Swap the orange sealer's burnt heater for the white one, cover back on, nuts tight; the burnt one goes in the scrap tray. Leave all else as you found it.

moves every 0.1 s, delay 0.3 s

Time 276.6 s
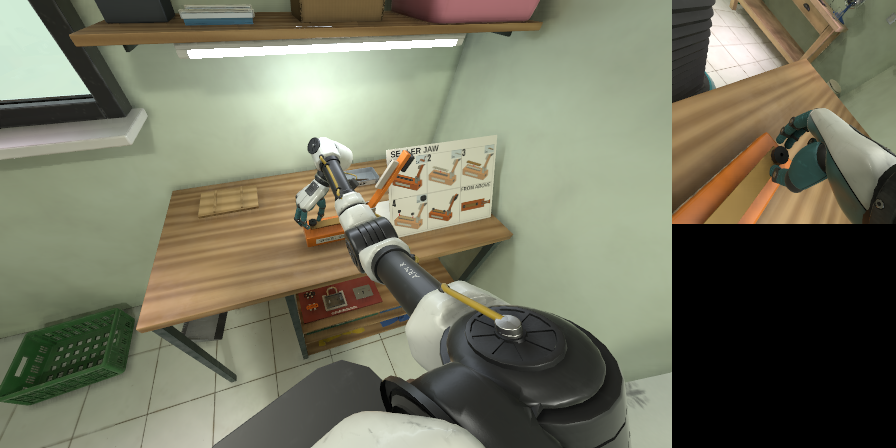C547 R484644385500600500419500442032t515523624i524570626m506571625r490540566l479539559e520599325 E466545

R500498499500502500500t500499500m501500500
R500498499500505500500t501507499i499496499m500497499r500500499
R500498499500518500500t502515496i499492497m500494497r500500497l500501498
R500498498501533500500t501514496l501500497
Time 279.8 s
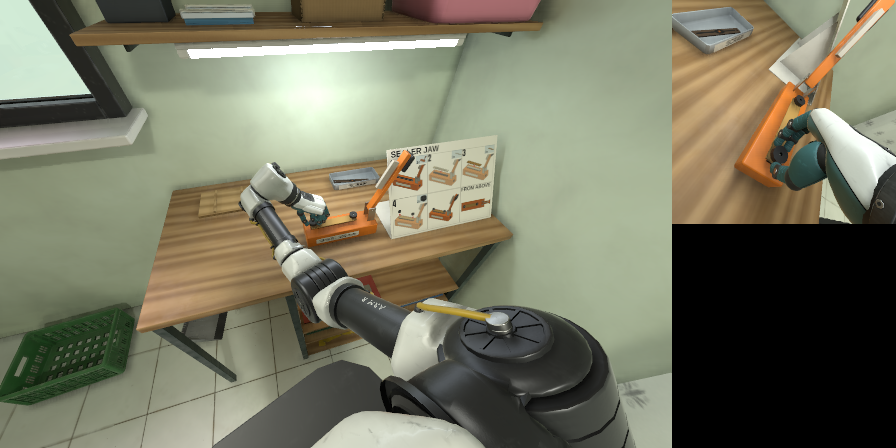C547 R485644385500600500593500538023t516526624i525564626m506565625r490543556l478542551e496609305 E466545

R501498499501436500500r500497504l501499505
R500497499501438500500r500498504l501499504
R499497499501441501500l501499504
R499498499500443501500
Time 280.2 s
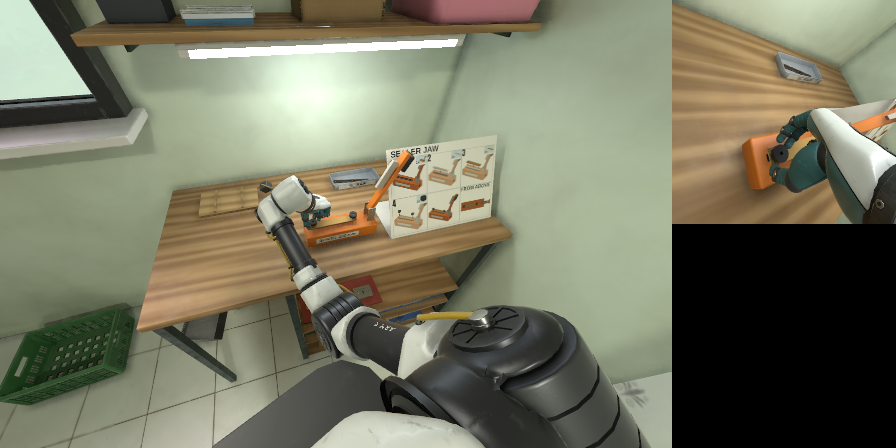C547 R484645385500600499533501594032t515523624i524571625m506570625r490541561l478540555e506623295 E466545

R499498499500442501500r500501502
R499498499500441501500l500500501
R500498499500440501500
R500497499499440501500
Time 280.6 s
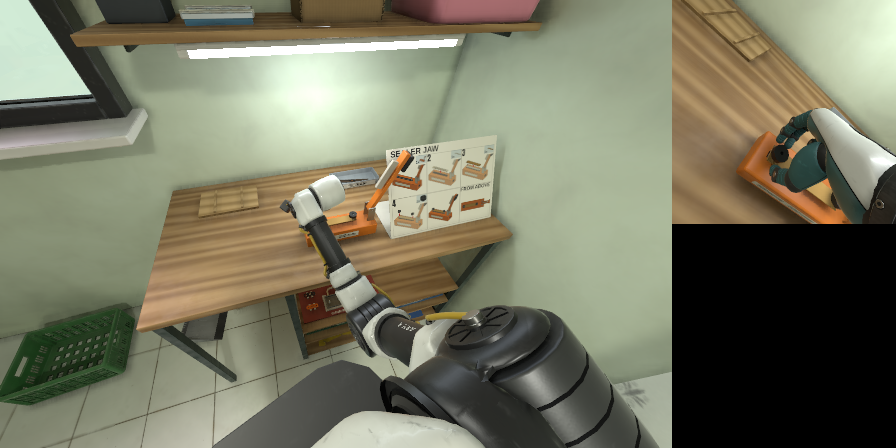C547 R484645385501600500453501588032t515523624i524570626m506570625r490539565l479539559e523628296 E466545

R500497499499442501500
R499497499499443501500
R499497499499448501500
R499496499499453501500
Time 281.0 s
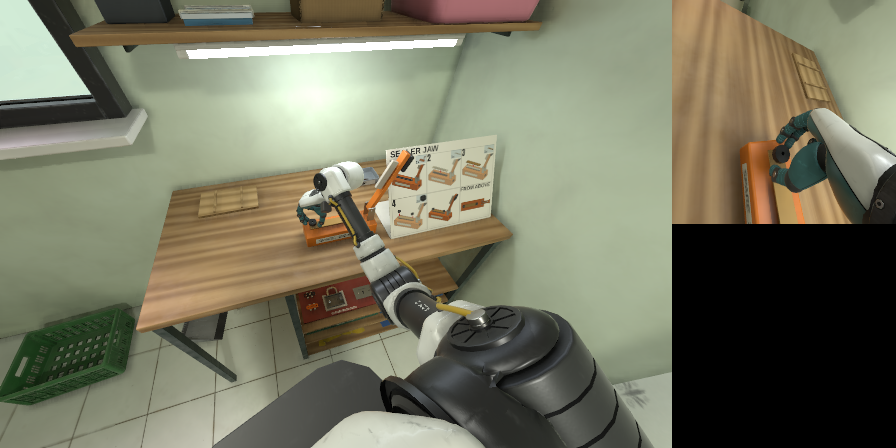C547 R484645385501600500403501525032t515523624i524570626m506570625r490540566l479539560e535620309 E466545

R500496498500459501500
R500497498500475500500
R500498497500490500500
hold
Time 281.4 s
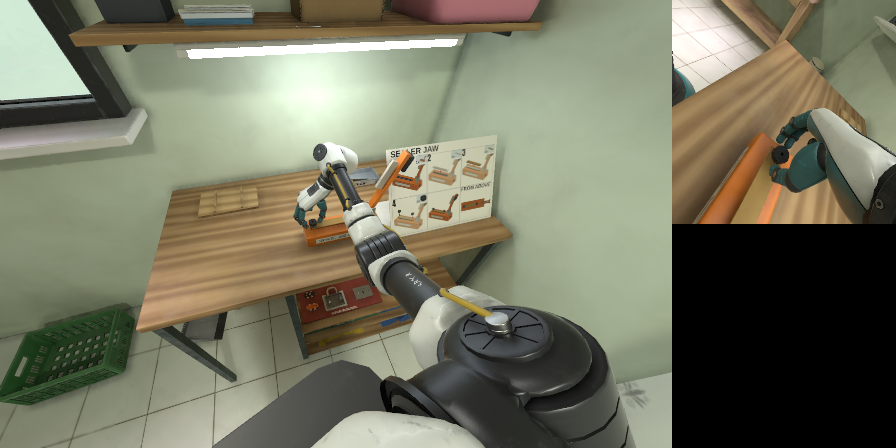C547 R484645385500600500411500455032t515523624i524570626m506570625r490540566l479539560e526606322 E466545

hold
R500498499500502500500t500504501i500494500m500496501
hold
R500498499500502500500t500505500i500494500m500495500
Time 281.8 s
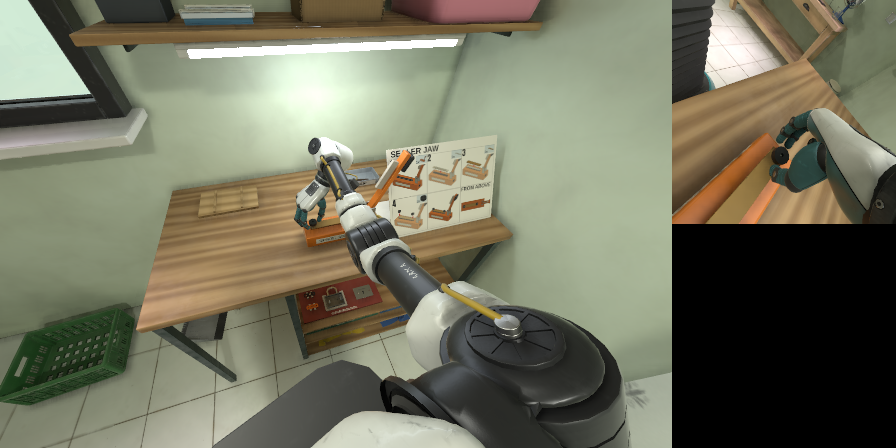C547 R484644384500600500418500442032t515523624i524570626m506570625r490540566l479539560e521600325 E466545

Rt500502499i500498499m500498499
R500498498500502500500t500508498i499496499m500496499r500500499l500500499
R500497498500505500500t501514496i499493498m500494498r500500497l501500497
R500497499500519499500t501510498i499495499m500496499
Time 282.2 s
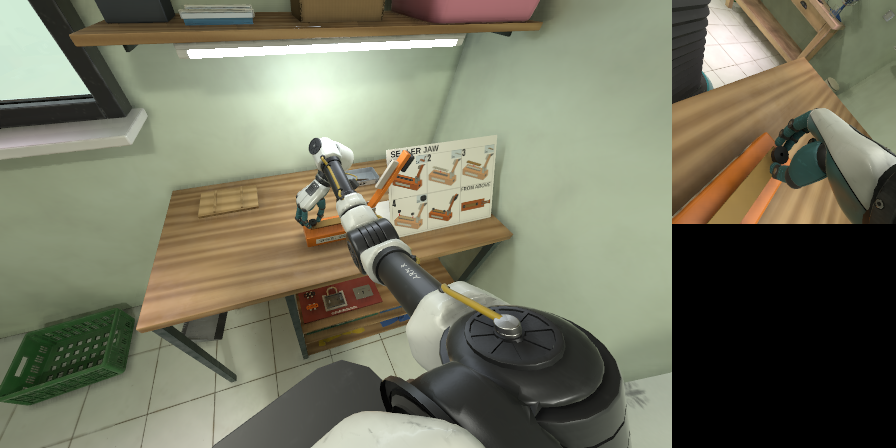C547 R484644385500600500417499444023t515527625i524565626m506566625r490540566l479539560e521600325 E466545

R500498499501535499500t501512497i499495498m499495498r500500497
R500498498501548500500t501514496i499493498m499494497r500500497l501500497
R500498498501554501500t502515496i499492498m499493497
R499498498500558501500t502514496i499493498r500500497
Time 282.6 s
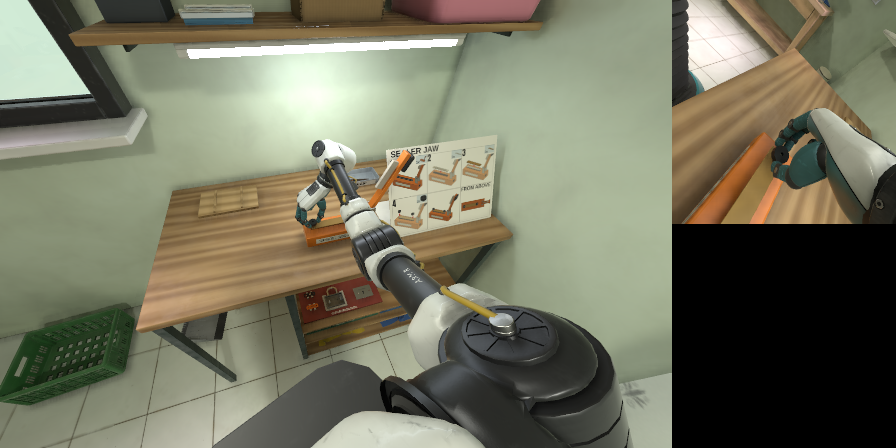C547 R484644385501600499408500460020t515529624i524564625m507565625r490540563l479539557e524603323 E466545

R499498498500559500500t503515495i498492497r500501497l500500498
R499498499500559500500t503517495i498490497m500491497l500500498
R499498499500558500500t503518494r500501498
R499498499500558500500r500501498l500501498
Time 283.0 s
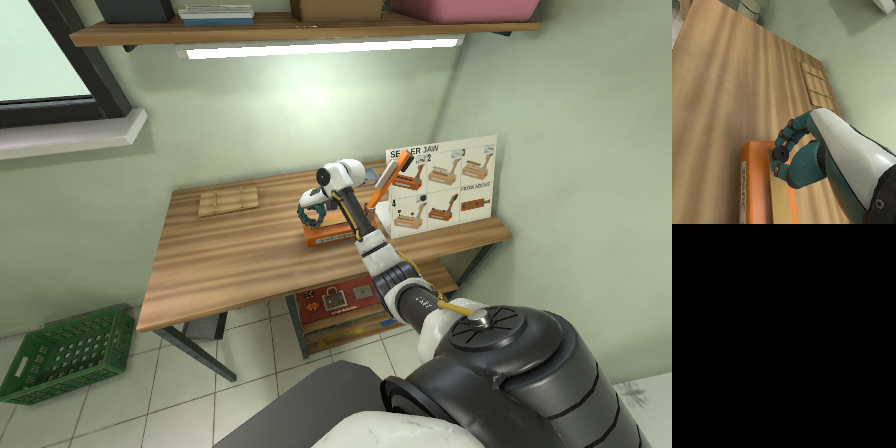C547 R484645385500600500406500535019t514530624i524564625m505565625r490540560l479539554e536619311 E466545

R500498499500558499500
R500498499500558499500i498490497
R500498499500560498500r499501499l500501499
R500498499500562498500t502517495m500492497
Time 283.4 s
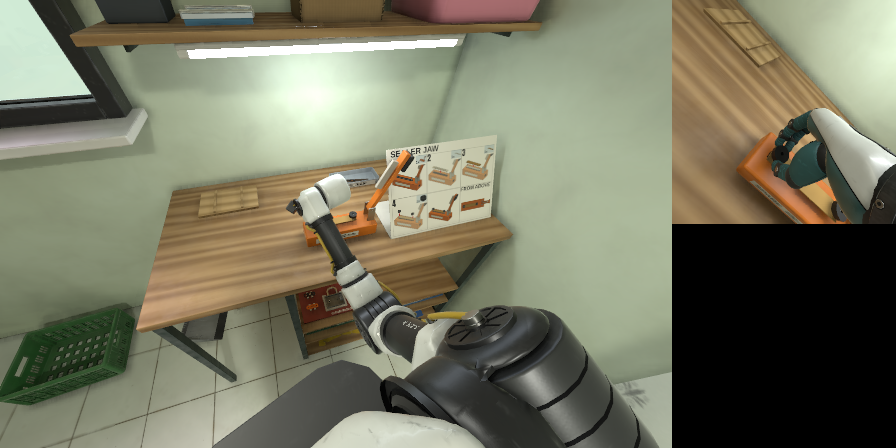C547 R484645385499600500461500592019t515530624i524563625m506564625r490541557l479540552e526628297 E466545

R500498499500564499500t503518494r499501499
R500498499500563499500r500501499l500501500
R500498498500560499500
R501498498500555499500t502517495i498491497m500493497r500501500
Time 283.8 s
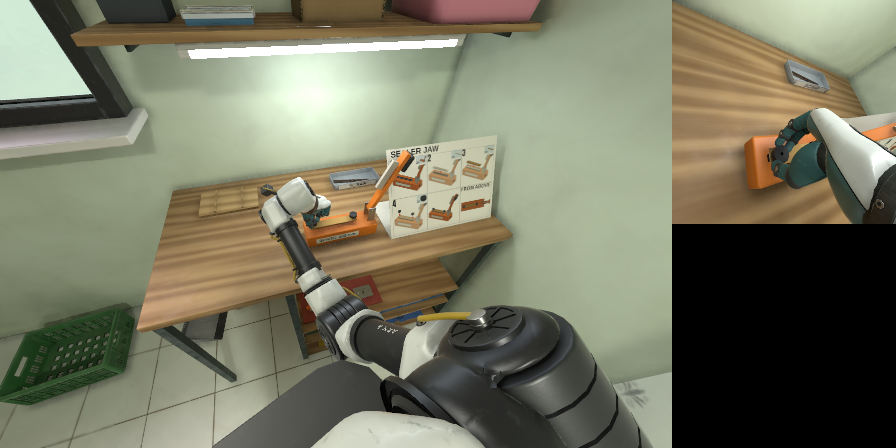C547 R484645385499600500544500590019t515530624i524563625m506564625r490542556l478541551e508625294 E466545

R501497498500535500500
R501497498500515500500
hold
hold
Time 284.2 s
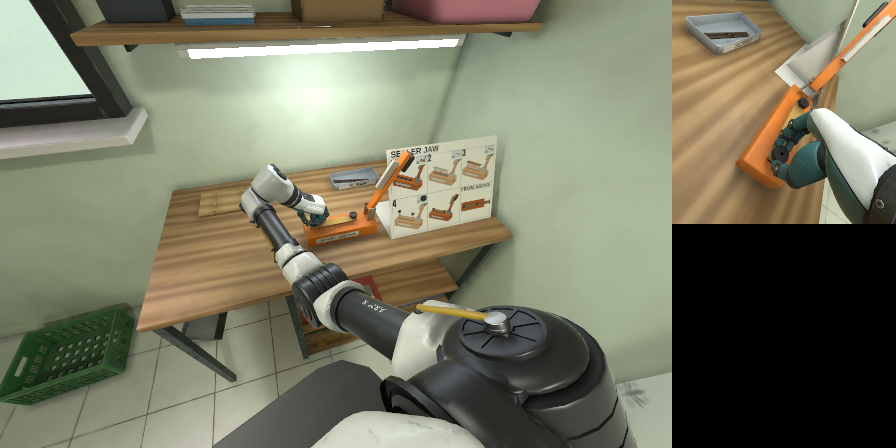C547 R484645385500600500595500531019t515530624i524563625m506563625r490543556l478542551e496611304 E466545

R500498498500498500500t501514496i499493498m500495498
R500498498500495500500t500505499i500498499m500498499
R500498498500478500500t500499500i500501500m500501500
R500498498500460501500t500497500i500503500m500503500
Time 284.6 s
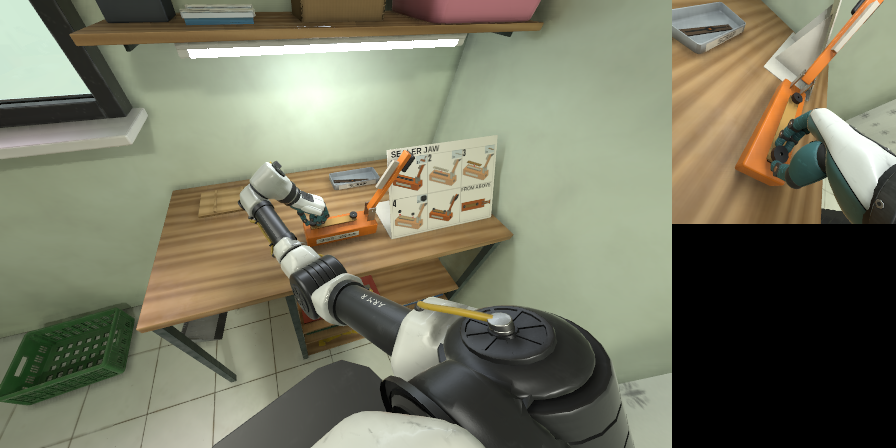C547 R484645385500600500597500525019t516529624i524563625m506563624r490543556l478542551e495608306 E466545

R500498498500446501500t499495500i500505500m500505500
R500498499500439500500t499495500i500505500m500506500r500498503l501498502
R500498499501438500500t499497500r500499503l500499503
R500498499501438500500m500502501r500498507l501498506
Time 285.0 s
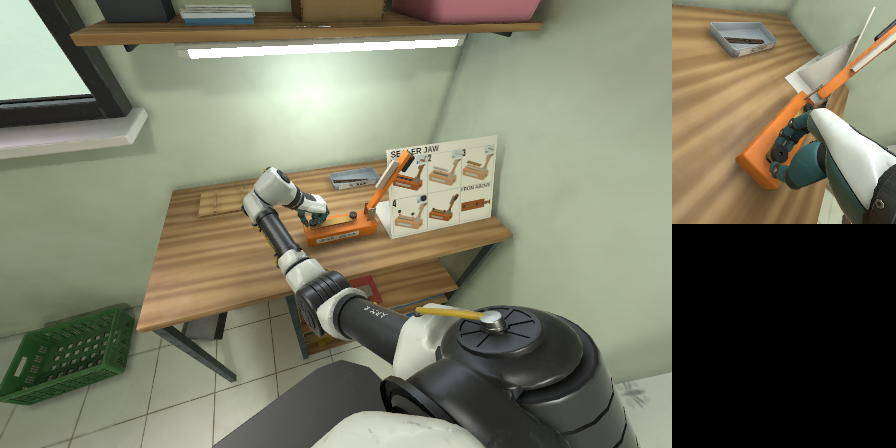C547 R484644385499600500581501559024t516527624i524566625m506565625r490543556l478542551e498614301 E466545

R500498499501438500500r500500504l500499503
R499498499501441501500r500499503l501498503
R499498499500442501500r500500502l501499503
R499498499500442501500
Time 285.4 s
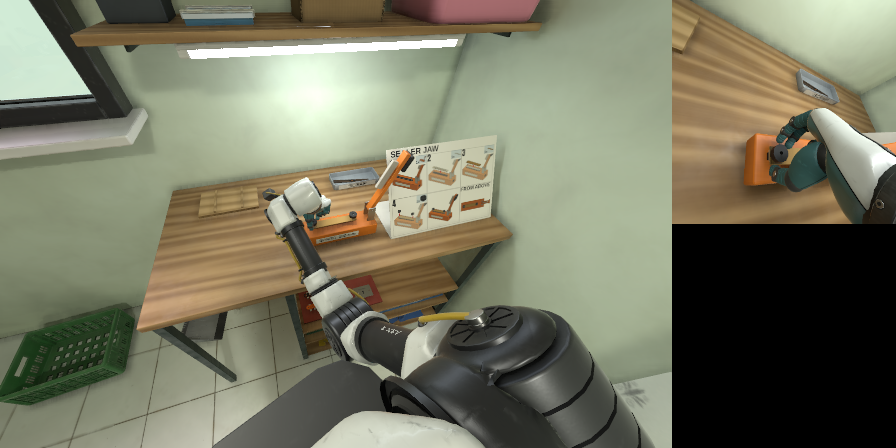C547 R484645385501600499507501600033t515523624i524570625m506571625r490541561l478540555e511626293 E466545

R499498499500442501500r500500502
R500498499499441501500r500500502
R500497499499440501500
R500497499499441501500r500499501
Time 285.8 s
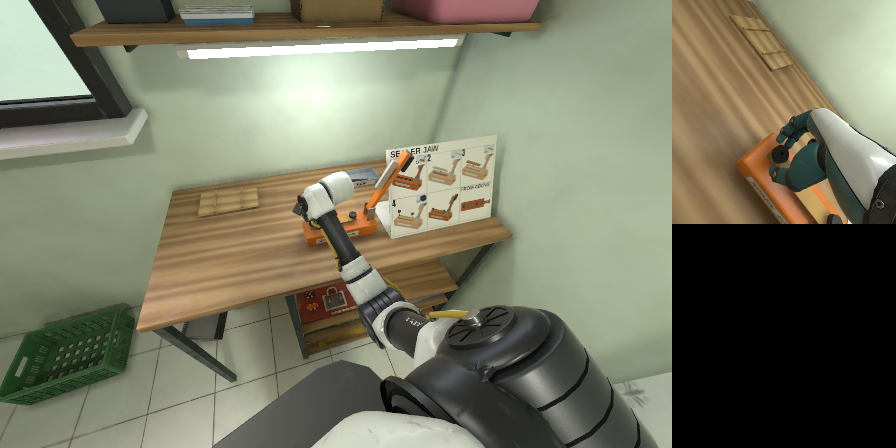C547 R484645385501600500432501573033t515523624i524571625m506571626r490541564l479539559e528627299 E466545

R499497499499444501500l500500501
R499497499499449501500
R499497498499453501500
R500497498500464501500
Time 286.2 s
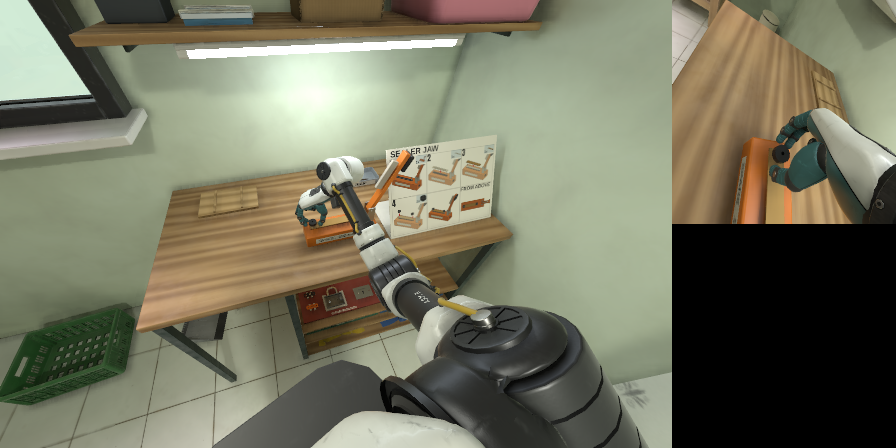C547 R484645385501600500400501500033t515523624i524571625m506571626r490540566l479539559e534616313 E466545

R500496498500480501500
hold
hold
R500498498
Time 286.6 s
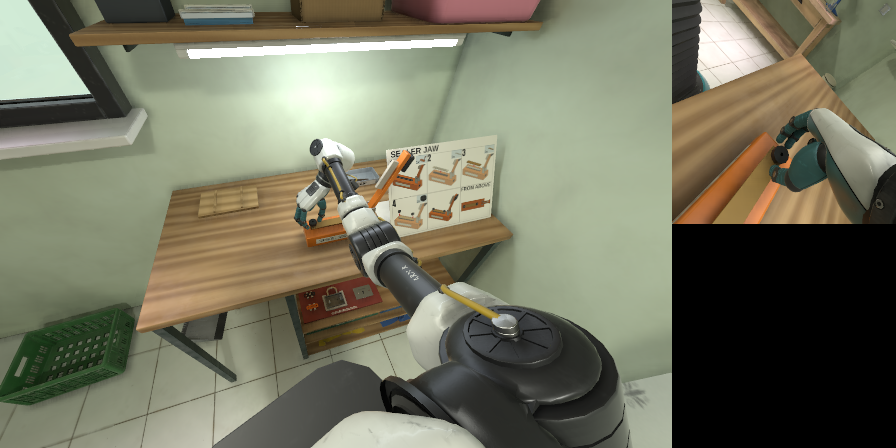C547 R484645385499600500417499444033t515523624i524571625m506571626r490540566l479539560e522602324 E466545

Rt500505500i500495500m500495500
hold
R499498499500501499500t500505500i500495500m501494500
R500498499500502500500t500502500i500499500m501499500
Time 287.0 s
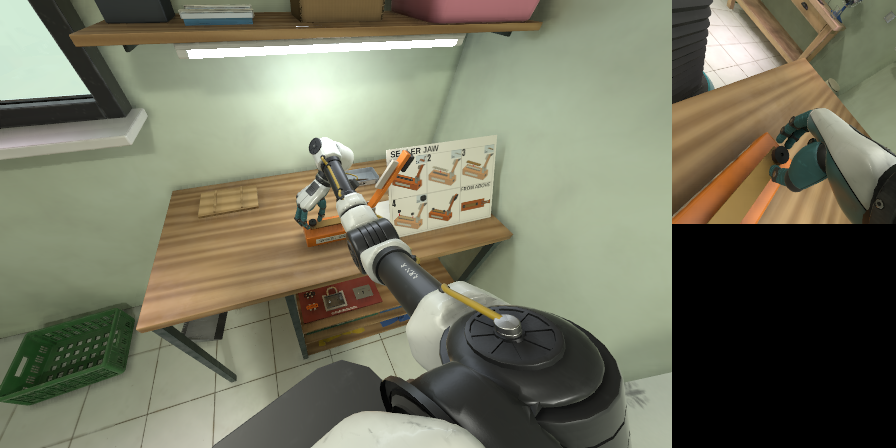C547 R484644385500600500418499443032t515523624i524570625m506570626r490540566l479539560e521600325 E466545

R500498498500502500500t500505499i499498500m500498499l500501499
R500498498500502500500t501511497i499496499m499496498r500500497l500500498
R500497498500509500500t501509498i499497499l501500497
R499497498501525500500t501509498i500497499r500500497l501500497
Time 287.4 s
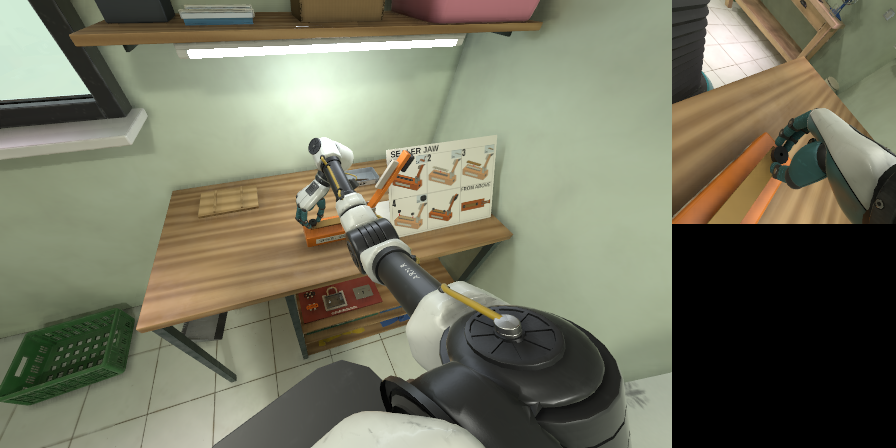C547 R484645385500600500417500445023t515527625i524565625m507565626r490540566l479539560e521600325 E466545

R500498498501540500500t501510497i500496499m500496498r500500497
R500498498500549500500t501512496i499495498m500495497r500500497l501500497
R500498498500554500500t501513496i499494498m500494498r500500497
R499498498500558500500t502514496i499493498m500492497r500500497l500500498
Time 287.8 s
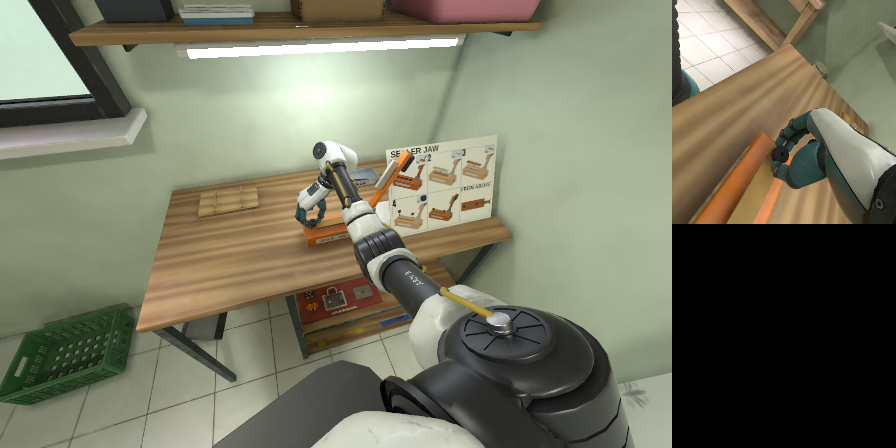C547 R484645384501600500406501465021t515529624i524564625m506564625r490540563l479539557e526605322 E466545

R499498499501560500500t502517495i499491498m500491497r500501497l500500498
R499498499501560500500l500501498
R499498499501558500500t502519494i498490497m500489496
R499498499500558500500r499501499l500501499
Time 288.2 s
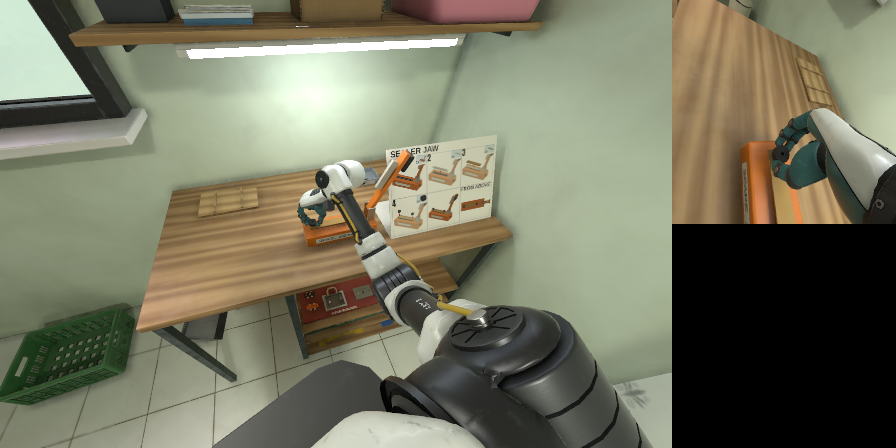C547 R484645384500600499408501540019t515530624i524564625m506565625r490540559l479539554e536619310 E466545

R500498499500558499500
R500498499500559498500
R500498499500561498500r500501499l500501499
R500498499500563498500t502517495i499491497m500492497
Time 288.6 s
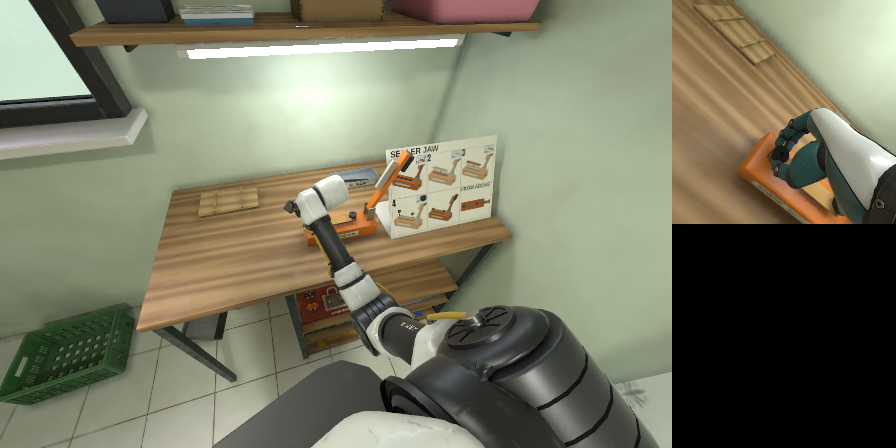C547 R484645385498600500467500594019t515530624i524564625m506564625r490541557l479540552e525628297 E466545

R500498499500564499500t502518494m499491497r500501499l500501499
R500498499500563499500t501520494i498490497r500502499
R500498498500560499500
R500498498500551499500
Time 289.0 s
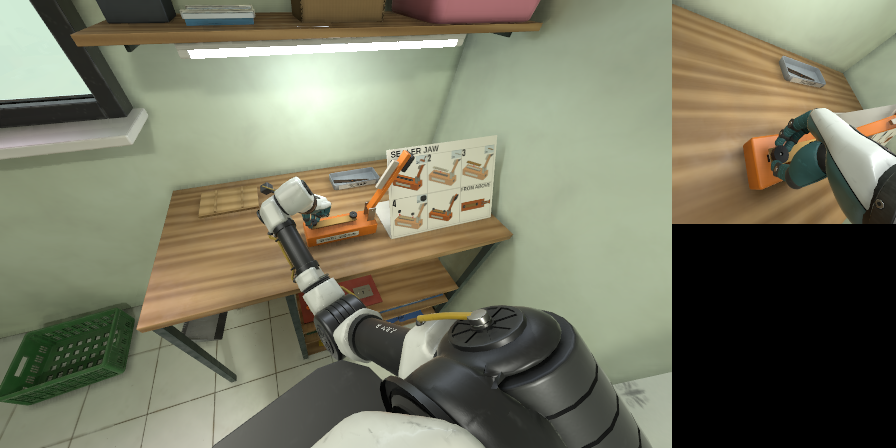C547 R484645385499600500549500587019t516530624i524563625m507564625r490542556l478541551e507624294 E466545

R501497498500530500500
R501497498500512500500
hold
Rt501518494i499492497m501493497
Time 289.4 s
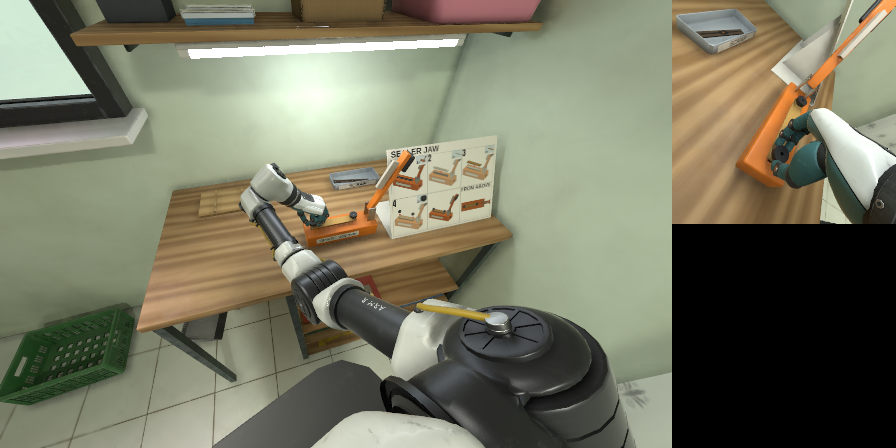C547 R484645385500600500596500528019t516530624i523564625m505563625r490543556l478542551e496610305 E466545

Rt500512496i499494498m500495498
R500498498500498500500t500503500i500499500m500499500
R500498498500492500500t500499500i500501500m499501500
R500498498500474501500t500497500i500504500m500504500
R500499498500456501500t499495500i500506500m500506500r500499501l500500501
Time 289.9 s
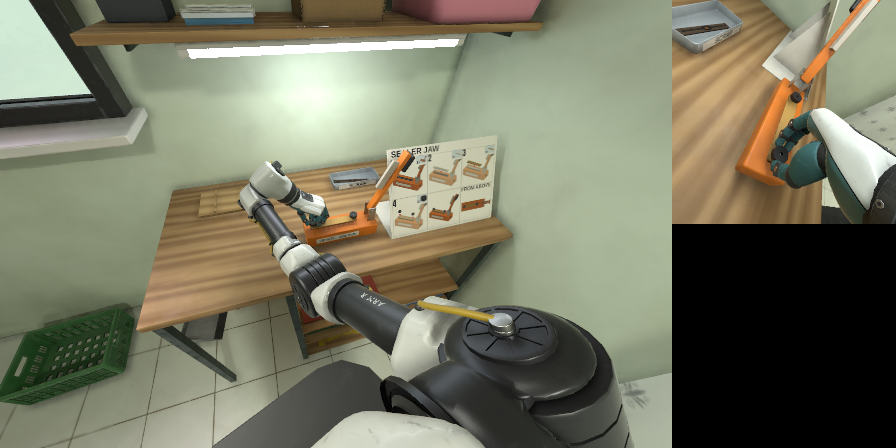C547 R484645385500600500597500523019t516529624i524563625m506563625r490543556l478542551e495607307 E466545

R500499498500444500500t499495500i500506500m500506500r500498504l500499504
R500498499500439500500t499497500i500503500m500504500l500499503
R500498500501437500500r500498506l501498505
R500498499501437500500m501500500r500499504l501500503
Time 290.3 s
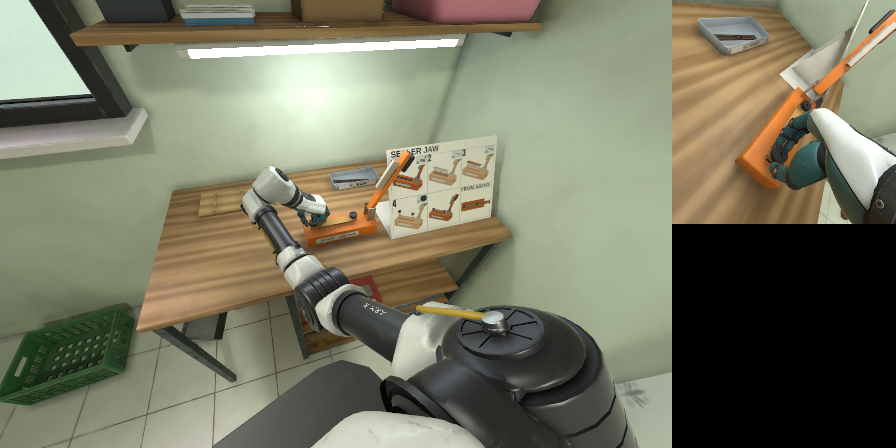C547 R484645385500600500585501553026t516526624i524567625m506567625r490543556l478542551e498615301 E466545

R500498499501439500500r500500504l500500503
R499497499501441501500r500500502l500500502
R499498499500442501500r500500502
R499498499500442501500r500500502
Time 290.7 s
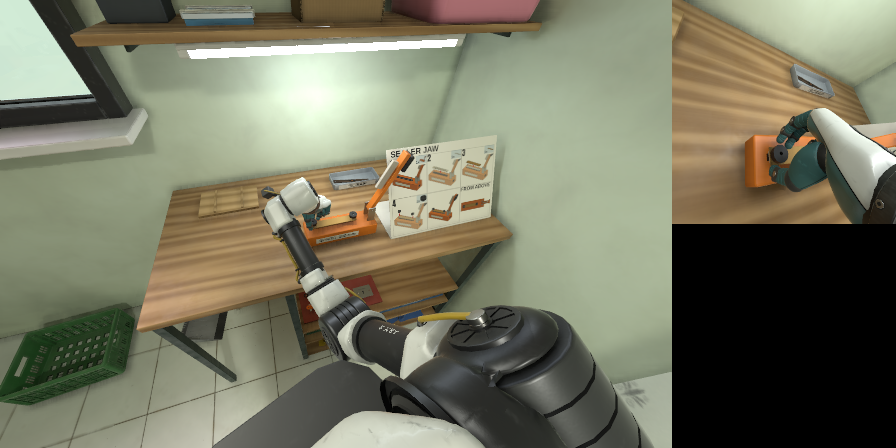C547 R484645385501600499515501599033t515523624i524570625m506571625r490540562l478540556e511626293 E466545

R499498499499441501500r500500502l501500501
R500498499499440501500
R500497499499441501500
R500497499499442501500l500499501
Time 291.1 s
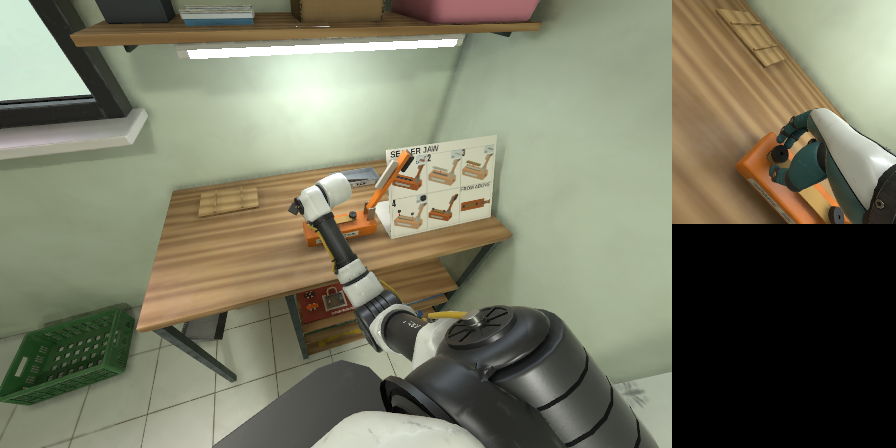C547 R484645385501600500438500579033t515523624i524570625m507570625r490541565l478540558e529627300 E466545

R499497499499445501500
R499497498499449501500
R499497498499455501500
R500497498500467501500
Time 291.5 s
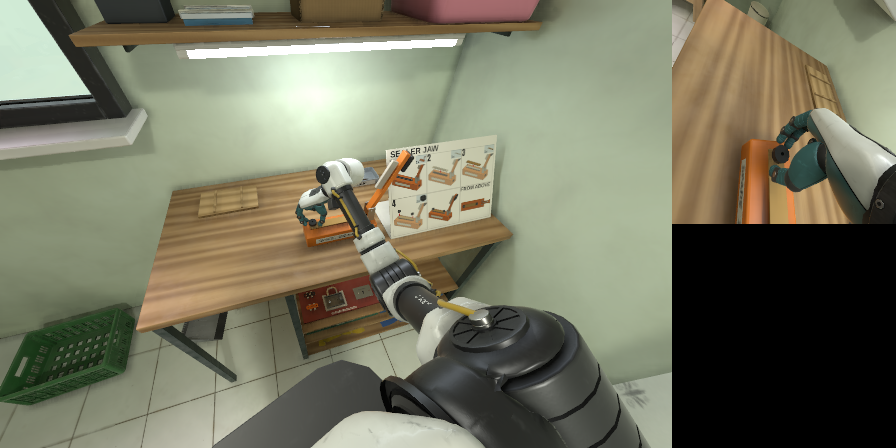C547 R484645385501600500400501508033t515523624i524570625m507570625r490541566l479539559e534616314 E466545

R500497498500483500500
hold
hold
Rt500502500m500499500
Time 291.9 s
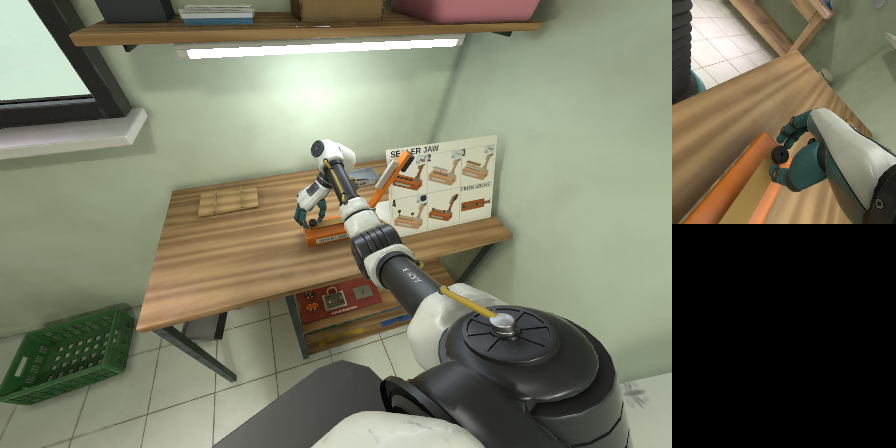C547 R484645385500600500414500448033t515523624i524570625m507570625r490540566l479539560e523602324 E466545

R500498499500501500500t500505500i500496500m500495500
R499498499500502500500t500505500
Rt500505500i500496500m500495500
R500498498500502500500t500504500i500496500
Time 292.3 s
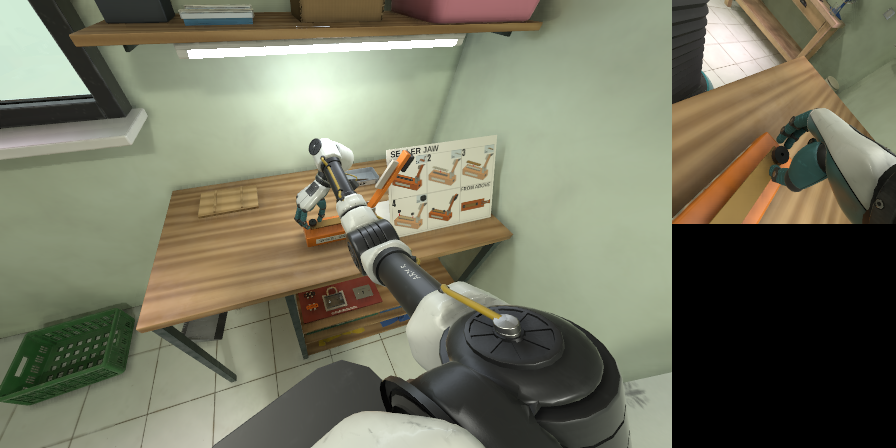C547 R484645385500600500417500445031t515524624i524570625m507570625r490540566l479539560e521601325 E466545

Rt500504499i500499500
R500498498500504500500t501512497i499496499m499495498r500500498l500501498
R500498498500516500500t502519494i499493498m499491496r500500497l501500497
R500498498500531500500t502520493l501500497
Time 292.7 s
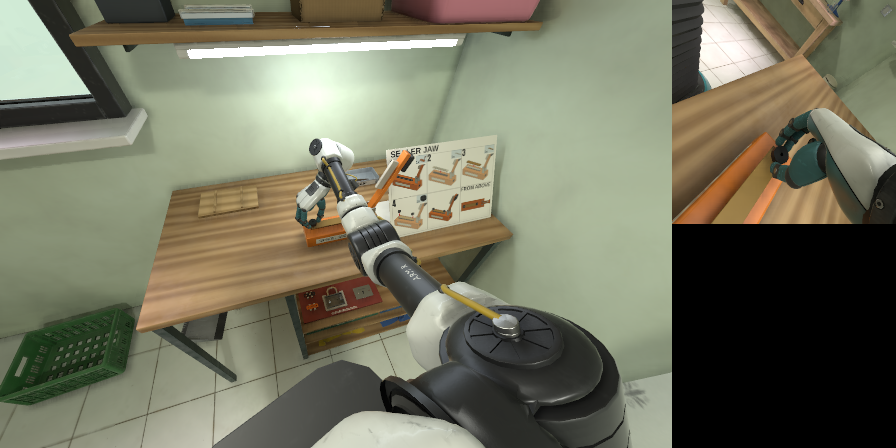C547 R484645385500600500415500447023t515527625i524565625m507565625r490540566l479539560e522601325 E466545

R500498498501544500500t502521493i499491497m500489496r500500497l501501497
R499498498501552500500r500500497l501500497
R499498498500558500500t502519494l500500498
R499498498500559500500r500500497l500500498
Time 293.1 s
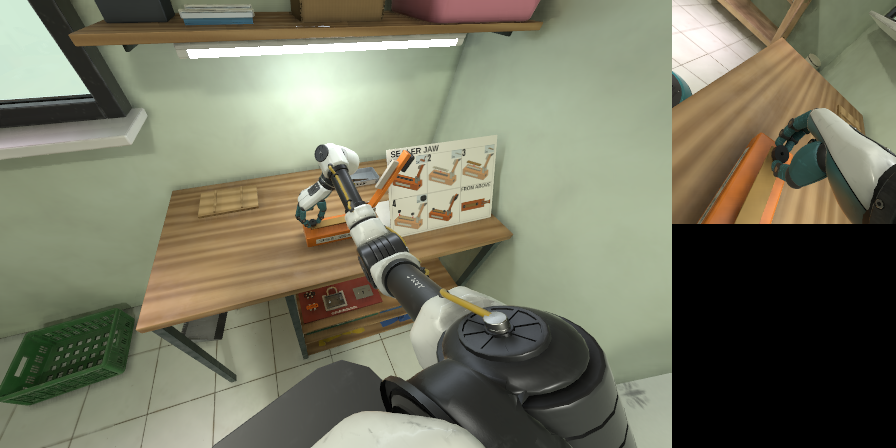C547 R484645385500600500404500473019t515530624i524564625m506564625r490540563l479539557e527607321 E466545

R499498498500559500500
R499498499501558500500t504520494r500501497l500501498
R499498499501558500500
R500498499500558499500
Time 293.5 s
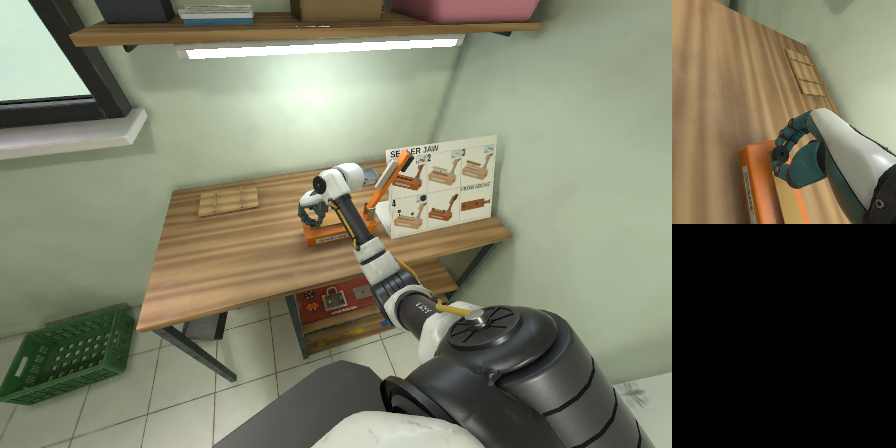C547 R484645385500600500414500551019t514530624i524564624m506564625r490540560l479540554e535621308 E466545

R500498499500558499500i498492498r499501498l500501499
R500498499500561499500
R499498499500563498500
R499499499499563498500t502518494m499490496r500502499l500501499
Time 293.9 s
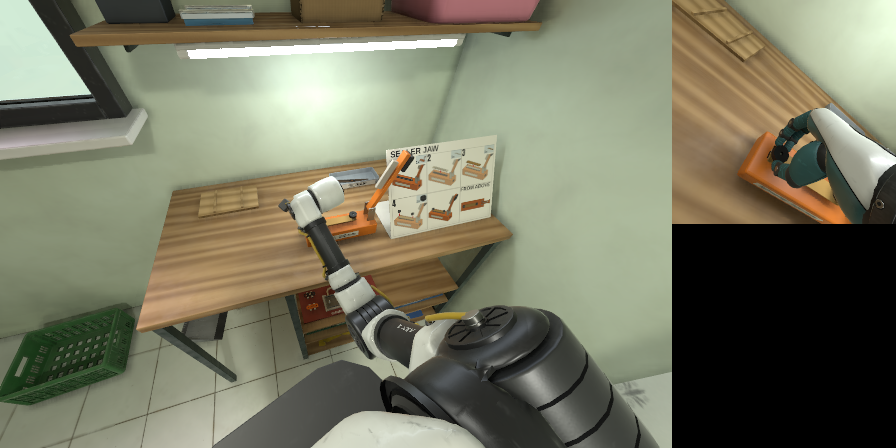C547 R484645385499600500477500597019t515530624i524564625m506564625r490541558l479540552e522628295 E466545

R500499499499562499500t502517495i499492498m499491497
R500498499500561499500t502516495i499493498
R500498498500553499500m500492497
R501498498500534499500t501515495i499494498
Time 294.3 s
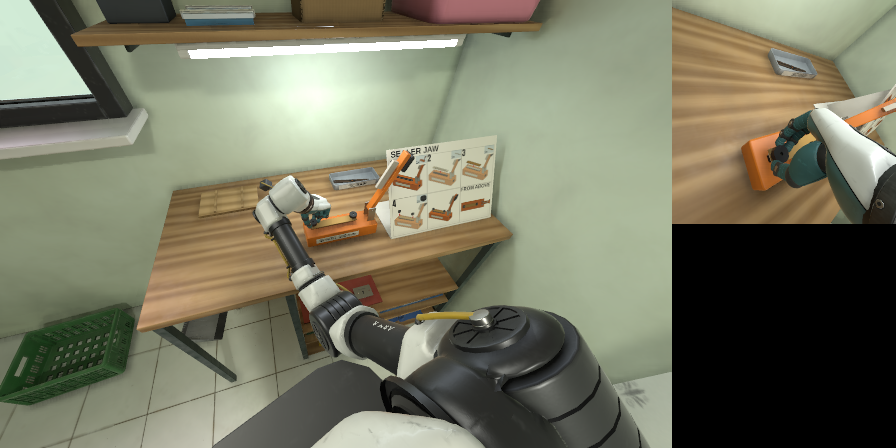C547 R484645385499600500561501579019t516530624i523564625m506563625r490543556l478542551e505622295 E466545

R501498498t501514496m500493497
hold
Rt502517495i499494498m500493497
Rt501513497i499495499m500495498
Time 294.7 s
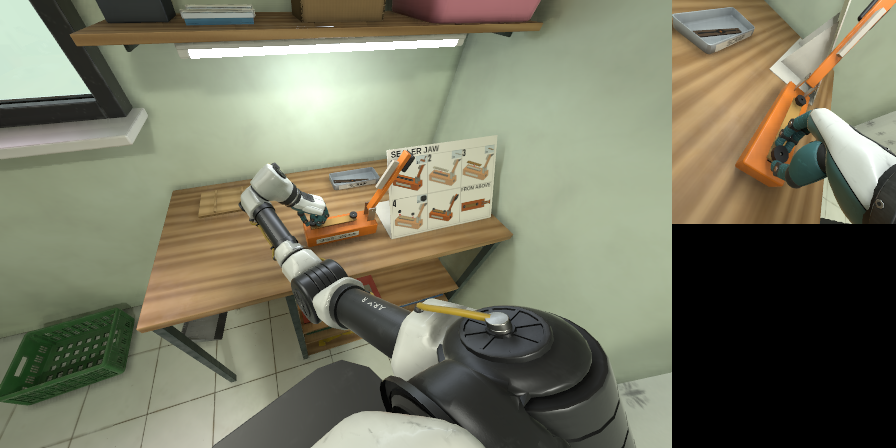C547 R485645385500600500595500530019t515529624i524564625m506563625r490543556l478542551e496610305 E466545

Rt500504499i500498499m500498499
R500498499500495500500t500499500i500501500m500501500
R500498499500481500500t500497500i500503500m500504500
R500498499500465500500t500495500i500506500m500506500
R500498498500450501500t499495499i500506500m500507500r500499502l500499501
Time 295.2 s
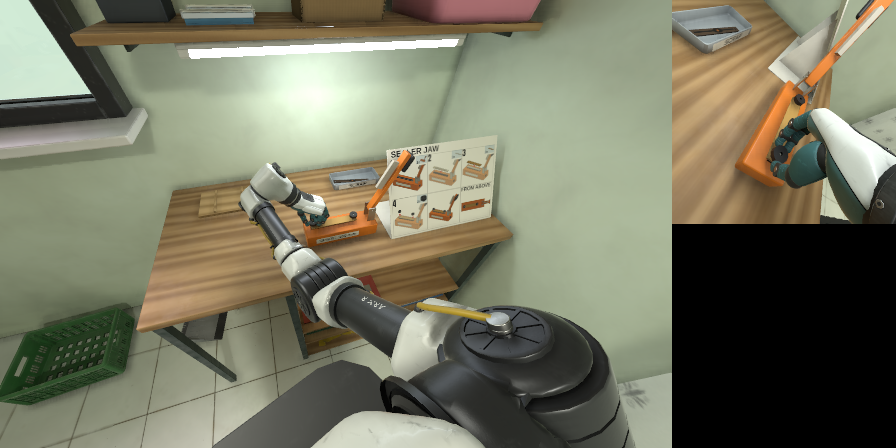C547 R484645385500600500595500530020t516528625i524564625m506563625r490543556l478542551e496609305 E466545

R500498498500442501500t499497500i500503501m500504501r500498506l501498505
R500498499501438500500m501502500r500498504l500498504
R500498499501438500500r500498506l501498506
R500498499501438500500r500499505
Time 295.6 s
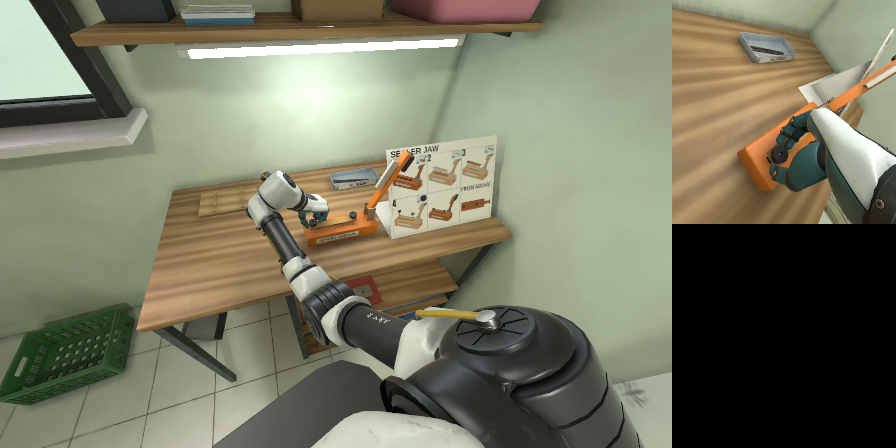C547 R484645385499600499566501575032t515523624i524570625m506570625r490543557l478542551e500618298 E466545

R499498499501439501500r500499505l501499504
R499498499500441501500r500500502
R499498499500441501500r500500501
R499498499500442501500
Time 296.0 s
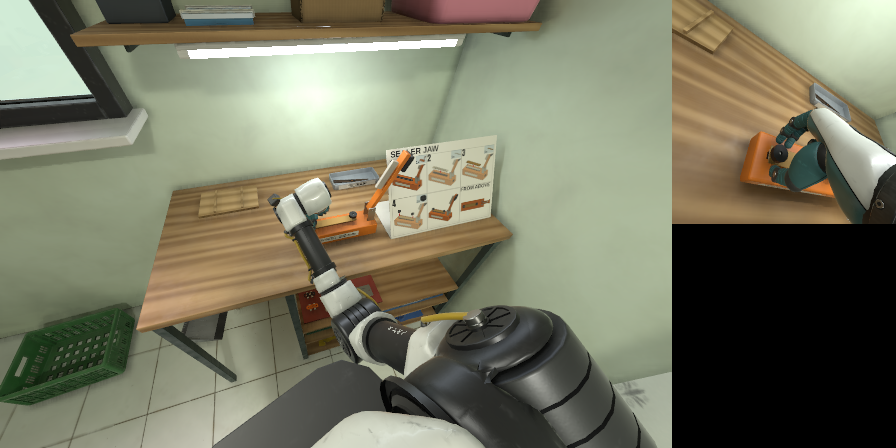C547 R484645385501600500485500599033t515522625i524570626m507571625r490540564l479539558e515627293 E466545

R500498499499441501500
R500497499499441501500
R500497499499442501500
R499497498499445501500
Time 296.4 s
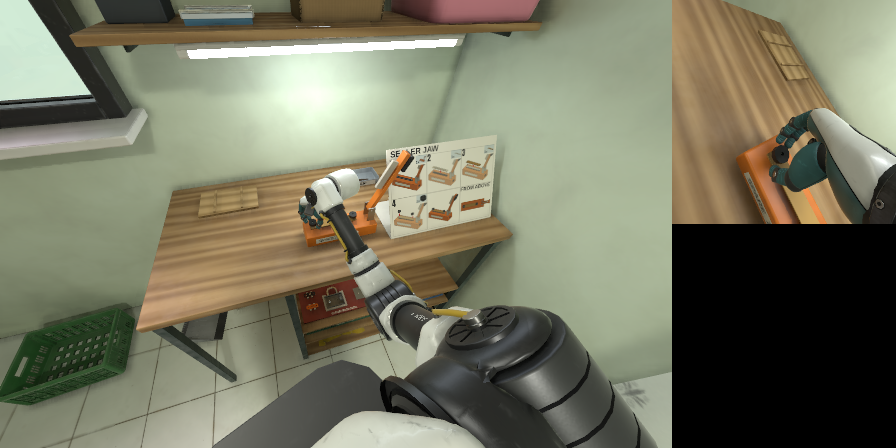C547 R484645385501600501417500556033t515522625i524570626m507571625r490540566l479539559e532625303 E466545

R499497498499450501500
R499497498500454501500
R500497498500466500500
R500497498500484500500i500501500
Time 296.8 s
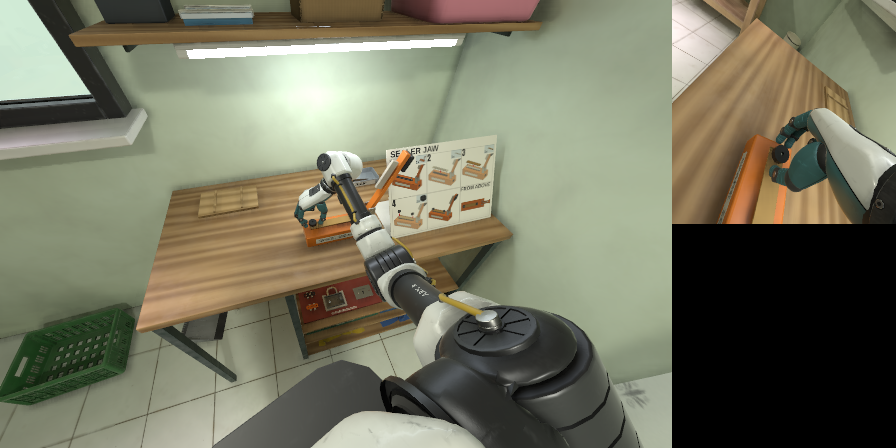C547 R484645385500600500402500480033t515522625i524570626m507571625r490540566l479539559e531612317 E466545

hold
hold
R500497499500501500500t500503500i500496500m500498501
R500498499500502500500t500506500i500494500m500496501
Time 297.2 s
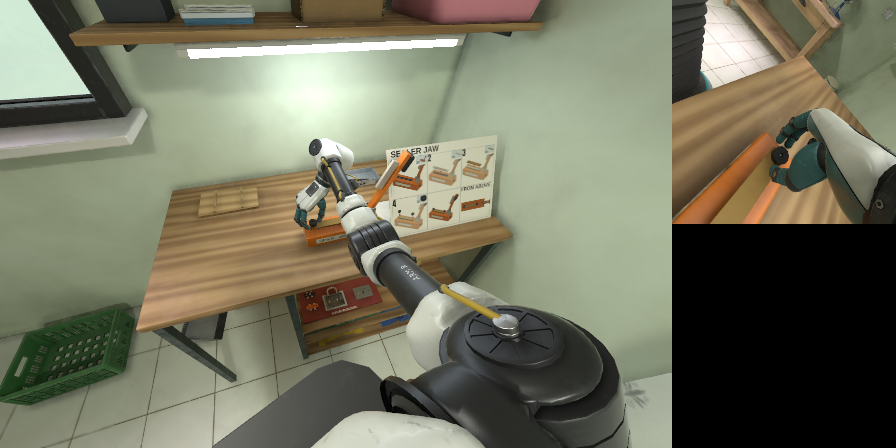C547 R484645384500600500417500445033t515522625i524570626m507571625r490540566l479539559e522601325 E466545

Ri500493500m500495500
R500498498500502500500t500505500m500494500
R499497498500502500500t500505499i499497499m500497499
R500498498500505500500t501513497i499494498m499495498r500500498l500501498
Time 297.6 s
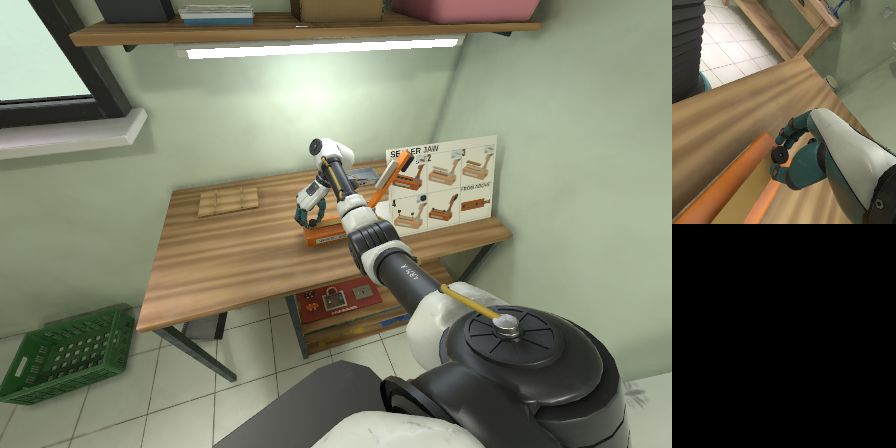C547 R484645385500600500416500446026t515526625i524566626m507568626r490540566l479539559e522601325 E466545

R500499499500519499500t502520493i498490496m499492496r500500497l501500497
R500498499500536499500t503520493l501500497
R500498498501549500500t503521493i498488496m500490496r500500497l501500497
R499498498501554501500i498488497r500500497
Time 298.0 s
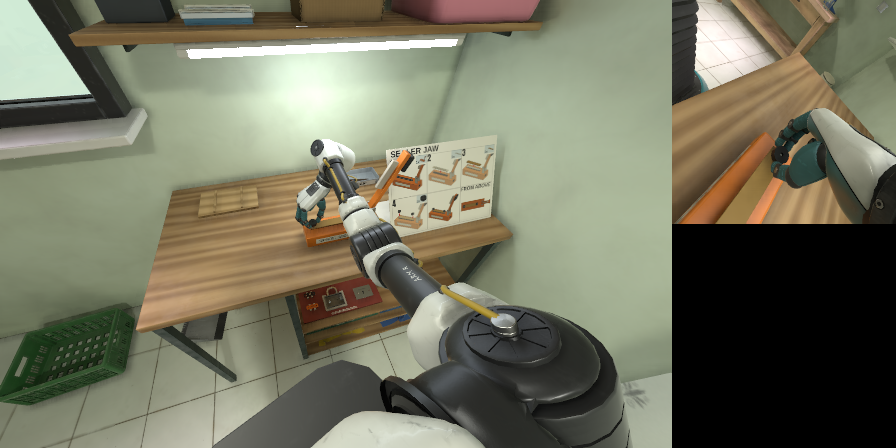C547 R484645385500600500413500451020t514529624i524563625m506565625r490540565l479539558e523602324 E466545

R499498498500557500500t502520494l500500498
R499498498500559500500r500500497l500500498
R499498498500559500500
R499498499501558500500t502517495i499491497m500493498r500501497l500501498
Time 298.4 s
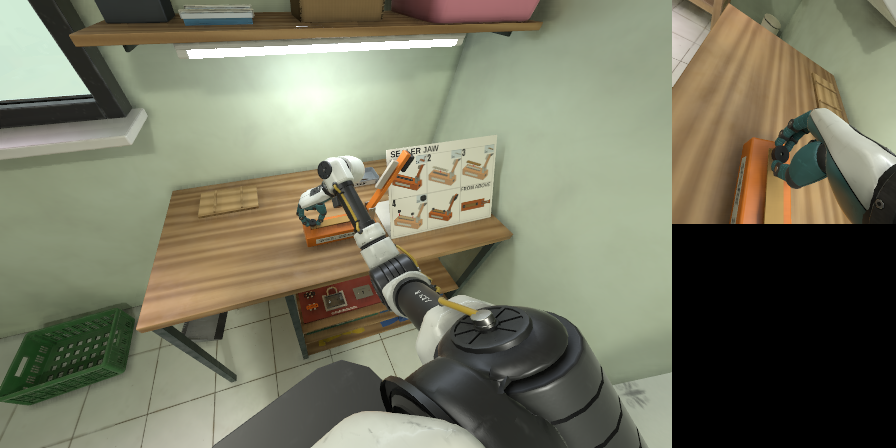C547 R484645385500600500402500517018t515530624i524563625m506564625r490540561l479539555e534616314 E466545

R500499499500557499500t502512497i499493498m500495499
R500499499500558499500t502510497i499494498
R500498499500551499500t502507498i499496499m500497499r499501499l500501499
R500498498500532499500t501505499i499496499
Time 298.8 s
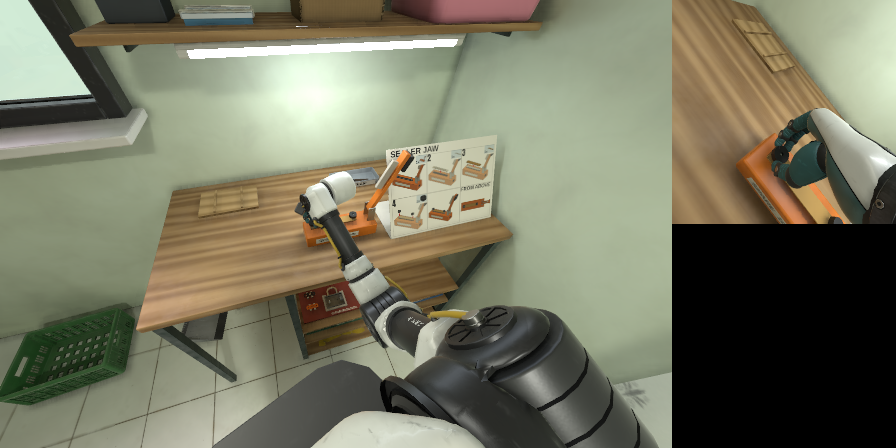C547 R484645385499600500446500584019t514530624i524563625m507564625r490540558l479540553e530627300 E466545

Rr500501500l500501500
Rt501506499
Rt501508498
R500499498500506499500
